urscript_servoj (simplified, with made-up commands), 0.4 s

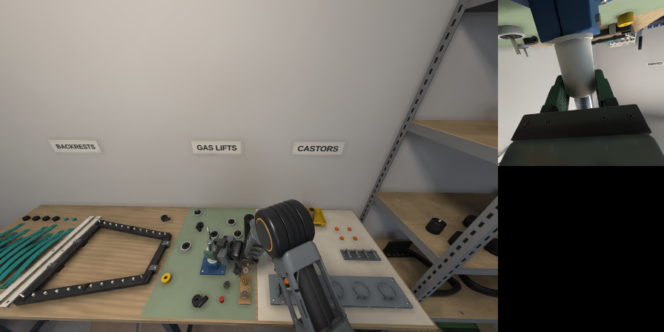R joints -26 42 116 125 55 18, 468 337 115, 29 89 -37, -95 31 0, 43. Torso joints 512. Base. Camera 30 168 766, 87 2 -49, 2 -100 0
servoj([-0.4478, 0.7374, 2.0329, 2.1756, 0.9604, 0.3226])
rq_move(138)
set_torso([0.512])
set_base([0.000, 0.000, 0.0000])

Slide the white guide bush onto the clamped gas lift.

rq_move(86)
set_base([0.000, 0.000, 0.0003])
